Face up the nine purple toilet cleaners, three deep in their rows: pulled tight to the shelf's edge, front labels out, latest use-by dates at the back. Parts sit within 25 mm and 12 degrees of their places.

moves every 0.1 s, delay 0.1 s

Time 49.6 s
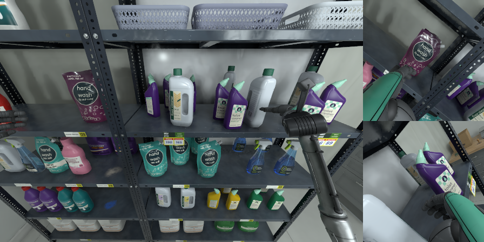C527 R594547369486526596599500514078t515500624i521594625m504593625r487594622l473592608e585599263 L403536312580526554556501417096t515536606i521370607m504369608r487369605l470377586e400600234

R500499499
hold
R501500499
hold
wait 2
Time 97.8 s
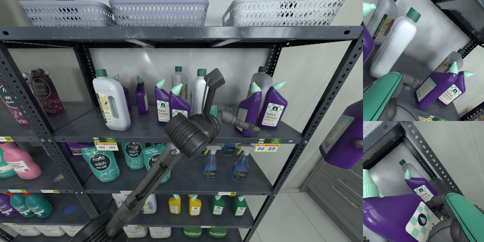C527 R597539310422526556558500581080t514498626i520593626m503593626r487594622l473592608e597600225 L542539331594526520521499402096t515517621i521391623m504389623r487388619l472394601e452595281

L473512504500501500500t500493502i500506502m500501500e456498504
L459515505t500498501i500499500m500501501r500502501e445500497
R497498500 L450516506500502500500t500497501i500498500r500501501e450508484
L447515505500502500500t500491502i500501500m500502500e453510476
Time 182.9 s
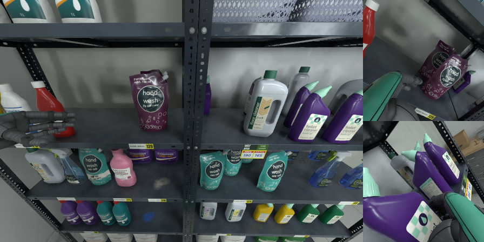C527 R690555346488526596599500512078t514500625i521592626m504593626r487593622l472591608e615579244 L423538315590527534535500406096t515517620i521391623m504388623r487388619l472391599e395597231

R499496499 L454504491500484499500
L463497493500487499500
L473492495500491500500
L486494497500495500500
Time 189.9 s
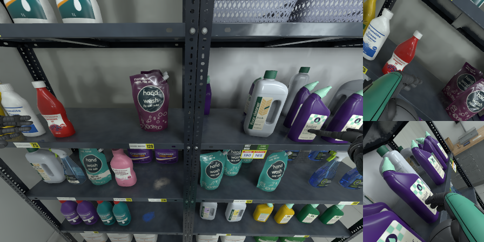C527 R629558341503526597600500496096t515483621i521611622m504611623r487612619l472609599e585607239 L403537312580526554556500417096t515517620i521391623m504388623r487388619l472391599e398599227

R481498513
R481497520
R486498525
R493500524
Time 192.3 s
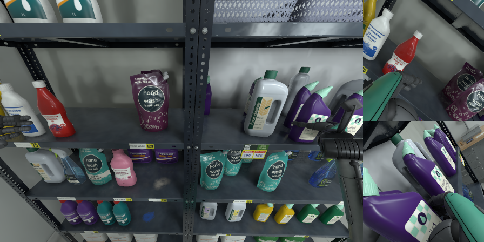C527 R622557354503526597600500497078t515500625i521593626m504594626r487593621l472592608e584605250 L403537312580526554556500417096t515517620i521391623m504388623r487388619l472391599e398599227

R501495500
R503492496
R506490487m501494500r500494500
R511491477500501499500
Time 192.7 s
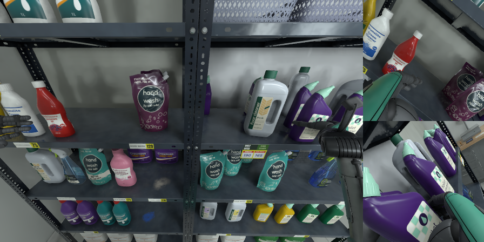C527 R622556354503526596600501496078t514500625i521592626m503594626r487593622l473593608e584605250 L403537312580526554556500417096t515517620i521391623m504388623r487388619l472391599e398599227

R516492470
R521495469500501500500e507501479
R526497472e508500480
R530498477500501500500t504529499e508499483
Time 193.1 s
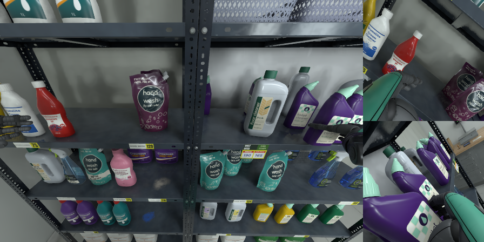C527 R629554343504526596600500495078t513500625i521592626m504594626r487593622l473593608e586606244 L403537312580526554556500417096t515517620i521391623m504388623r487388619l472391599e398599227

R533500483e509498488
R536499488e512495492
R538498492e514493496
R540497494e516491498
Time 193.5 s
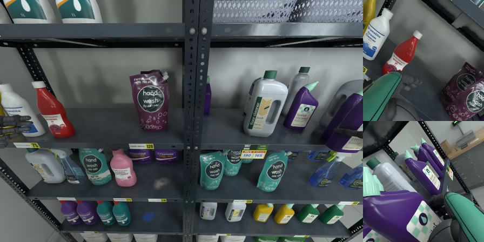C527 R643554335505526596600500495078t514500625i521593626m504594626r487593622l473593608e590604238 L403537312580526554556500417096t515517620i521391623m504388623r487388619l472391599e398599227

R541498496501500500500e517490499
R542498497
R543498497500499500500
R544497498
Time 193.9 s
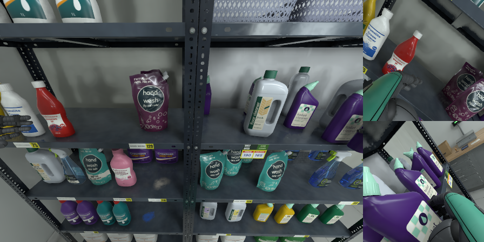C527 R661554334504526596600501495078t515500625i521593626m504594626r487593622l473593608e597600238 L403537312580526554556500417096t515517620i521391623m504388623r487388619l472391599e398599227

R546498498
R546498499e520480502
R543498500500500499500
R537498501
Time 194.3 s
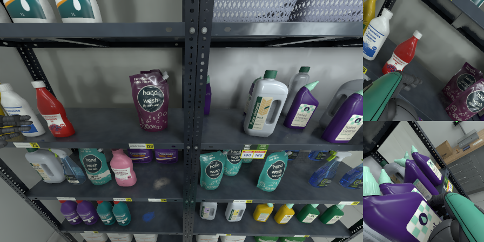C527 R680554333503526596600501497078t515500625i521593626m504594626r487593622l473593608e606592239 L403537312580526554556500417096t515517620i521391623m504388623r487388619l472391599e398598227

R529498501500500500500 L499500500
R518498502
R507498501
hold
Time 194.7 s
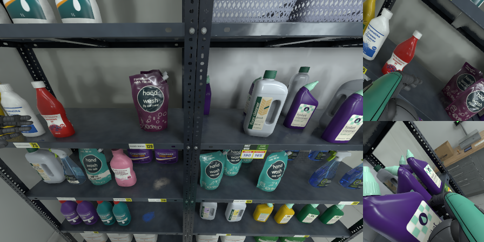C527 R693554334502526597600500498078t515500625i521593626m504594626r487593622l473593608e611585241 L403537312580526554556500417096t515517620i521391623m504388623r487388619l472391599e398599227

hold
hold
hold
hold
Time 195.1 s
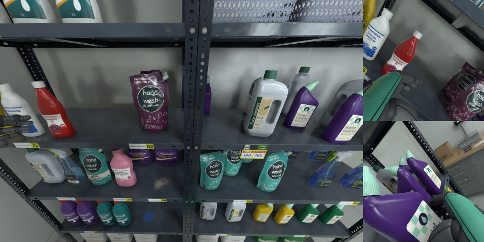C527 R694554334502526596600500497078t515500625i521593626m504594626r487593622l473593608e612585241 L403537312580526554556500417096t515517620i521391623m504388623r487388619l472391599e398598227

hold
R498498500
hold
hold
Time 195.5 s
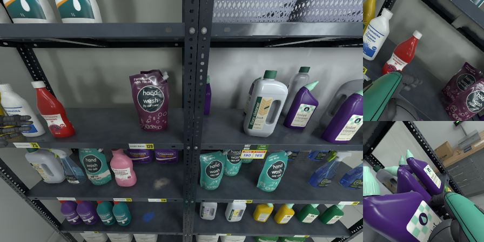C527 R694554334502526596600500497078t515500625i521593626m504594626r487593622l473593608e611585241 L403537312580526554556500417096t515517620i521391623m504388623r487388619l472391599e398598227

hold
R505498501
R512498504500499500500
R514498506
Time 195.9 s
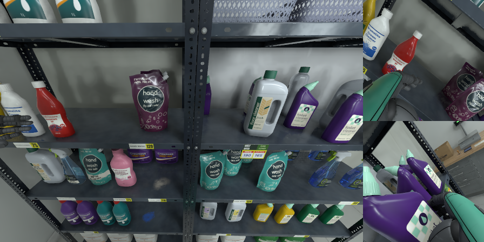C527 R694554335502526596600500497078t515500625i521593626m504594626r487593622l473593608e612584241 L403537312580526554556500417096t515517620i521391623m504388623r487388619l472391599e398598227

R513499508
R509499510
R505499512
R501500514
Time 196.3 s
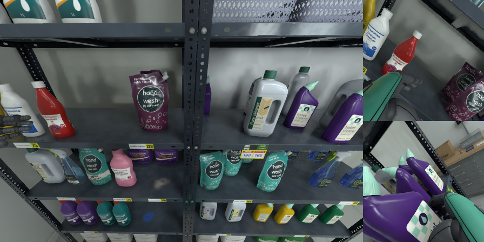C527 R700554338501526596600500499078t515500625i521593626m504594626r487593622l473593608e615579244 L403537312580526554556500417096t515517620i521391623m504388623r487388619l472391599e398598227

R500500515
R499500516i500485501m499494500r501494500
R499500516
R499501516
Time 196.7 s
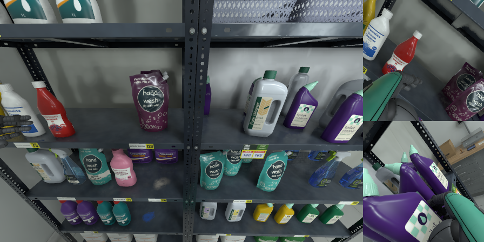C527 R701555345501526596600500499078t514500625i521593626m503594626r487593621l473593608e616576248 L403537312580526554556500417096t515517620i521391623m504388623r487388619l472391599e398599227

R499501516
R499501515
R499501513
R499503508
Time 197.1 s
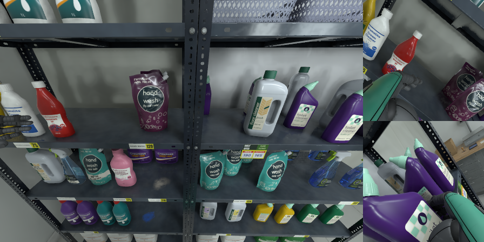C527 R701556351501526596600500499078t514500625i521593626m503594626r487593621l473593608e616574253 L403537312580526554556500417096t515517620i521391623m504388623r487388619l472391599e398598227

R499505503
hold
R500501499
Rt501528499i500484501m501494500r501493501
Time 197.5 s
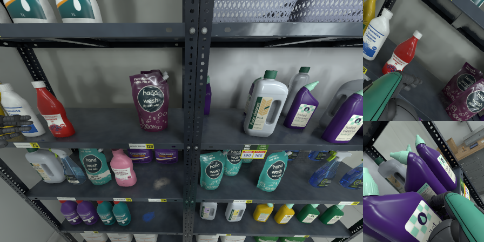C527 R701557353502526597600500498078t515500625i521593626m503594626r487593621l473593608e615573254 L403537312580526554556500417096t515517620i521391623m504388623r487388619l472391599e398598227

hold
R500501500500500500500t500521500i500488501m500495500r501495500
Rt500507501i500496500m499499500r500499500
R500500499t501500500i500501500m499501500r500501500
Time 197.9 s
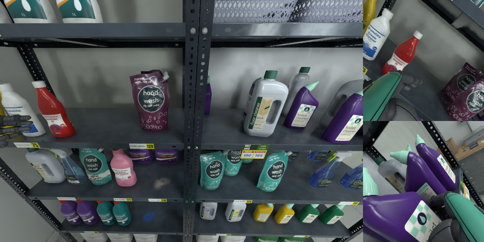C527 R701558353502526597600500498078t515500625i521592626m504594626r488593622l473593608e615573254 L403537312580526554556500417096t515517620i521391623m504388623r487388619l472391599e398598227

R500499498t501500500i500502500m499502500r500502500l500501499
R500499498t500500501i500502500m500502500r500502500l500502499
R500499498t500500501i499502500m500503500r500503500l500503499
R500499496t500496500i500506500m500507500r500507500l500504498
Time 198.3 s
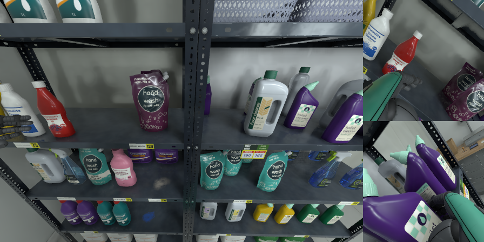C527 R701557353502526597600500498084t515496624i521595626m503595626r488595622l473593607e615574254 L403537312580526554556500417096t515517620i521391623m504388623r487388619l472391599e398599227

R500499489t501491497i500508499m501511499r500509500l500511495e502504489
R499499482t501490497i500508498r500508500l500507496e502507483
R494499477500498500500t500495498r500506500
R489500475501497500500i500503499l499505497
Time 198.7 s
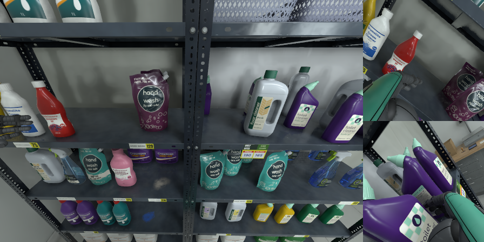C527 R700557348502526596600500498096t516488623i521603625m503606625r488604622l473601604e616575249 L403537312580526554556500417096t515517620i521391623m504388623r487388619l472391599e398598227

R486501480500496500500
R485500487500496500500i500501500
R490499494500497500500
Rl499502499
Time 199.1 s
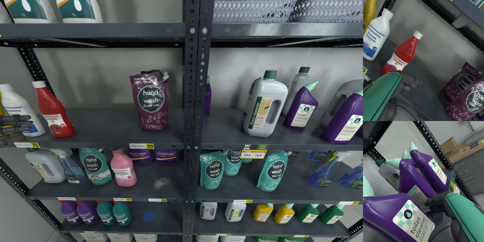C527 R695557340497526597600500503096t515487622i521606624m504607625r488607622l473603603e614582242 L403537312580526554556500417096t515517620i521391623m504388623r487388619l472391599e398598227

R500500500
hold
hold
hold
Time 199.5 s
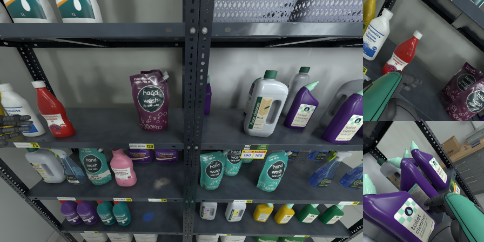C527 R694557340496526597600500504096t515487622i521607624m504607625r488607622l472605602e614582241 L403537312580526554556500417096t515517620i521391623m504388623r487388619l472391599e398598227

R500500500
hold
R501500501
hold
R500500500
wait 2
R488500498t500501501i500499501m500499501r500499500l500499500
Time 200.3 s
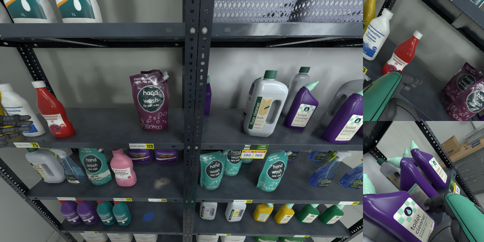C527 R694557340496526597600500504096t515487622i521607624m504607625r488607622l472605602e614582242 L403537312580526554556500417096t515517620i521391623m504388623r487388619l472391599e398598227

R474500497t500495498i500505497m500504498r500505497l500504497
R465500497i500505497r500505497
R460499498m500504498
R459500500500500500500l500502499
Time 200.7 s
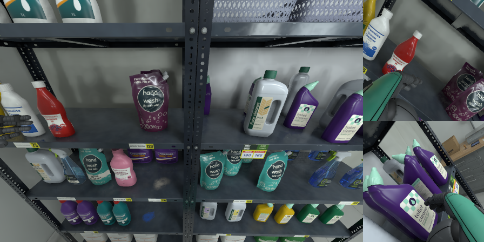C527 R685557339496526597600500504096t515483621i521609622m504610623r488611620l472607600e609588240 L403537312580526554556500417096t515517620i521391623m504388623r487388619l472391599e398598227

R460500503e484516495
R466500505
R475500505
R486501503
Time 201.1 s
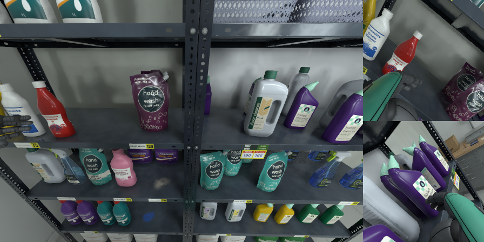C527 R669557339497526597600500503096t515483621i521611621m504611623r488612619l472609599e603595238 L403537312580526554556500417096t515517620i521391623m504388623r487388619l472391599e398599227

hold
hold
hold
hold
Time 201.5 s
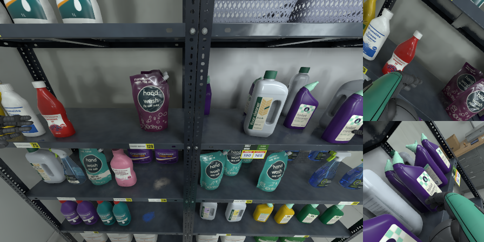C527 R665558340496526597600500504096t515482620i521611621m504611623r488612619l472609599e601597238 L403537312580526554556500417096t515517620i521391623m504388623r487388619l472391599e398599227

R488499503500501500500
R476498508
R474498516500501499500
R479499523499501499500
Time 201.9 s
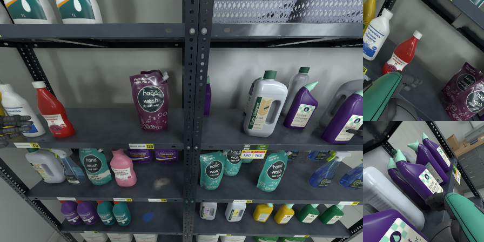C527 R661557341497526597600500503096t515482620i521611621m504611623r488612619l472609599e599598239 L403537312580526554556500417096t515517620i521391623m504388623r487388619l472391599e398599227

R489500524e500497515
R497500520e503495512
R500500511e502497507
Re501499502
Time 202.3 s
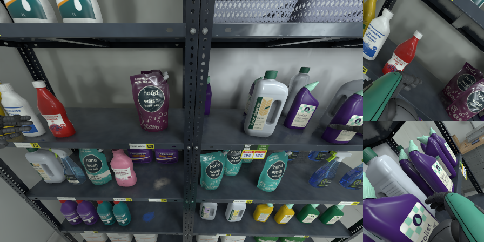C527 R655557351499526596600499502096t515482620i521611621m504611623r488612619l472609599e598598245 L403537312580526554556500417096t515517620i521391623m504388623r487388619l472391599e398599227

hold
hold
R500499500
hold
